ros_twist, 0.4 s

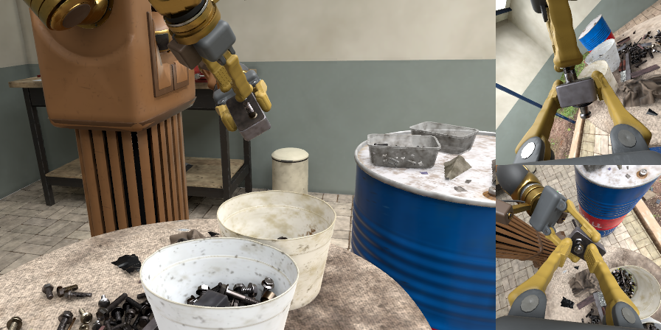R 394 -325 247, 20 64 -74, 79 -55 -26, 23. L 407 -309 204, 36 -93 -10, -84 -28 -48, 45. Camera 586 -950 341, -26 91 -32, 97 26 -3

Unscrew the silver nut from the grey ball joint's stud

right_twist: {linear: {x: -0.002, y: 0.003, z: 0.001}, angular: {x: 0.43, y: 1.39, z: -1.62}}
right_gripper: {position: 0.023}
left_twist: {linear: {x: 0.000, y: 0.000, z: 0.000}, angular: {x: 0.00, y: 0.00, z: 0.00}}
left_gripper: {position: 0.033}
